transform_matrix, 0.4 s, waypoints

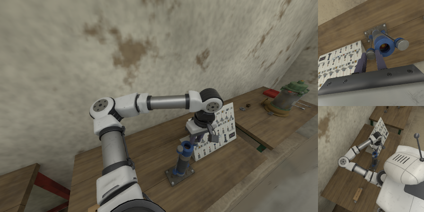R 432 -316 311, 0 0 -100, 13 99 0, 26. Base. Camera 248 -38 735, 71 -35 -61, -44 -90 0
matrix: -0.991 0.135 0.004 0.432 0.135 0.991 0.001 -0.316 -0.003 0.002 -1.000 0.311; gripper: 0.026
base: 0.000 0.000 0.000

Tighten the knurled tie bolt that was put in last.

matrix: -0.498 0.867 0.003 0.432 0.867 0.498 0.001 -0.316 0.000 0.003 -1.000 0.310; gripper: 0.000
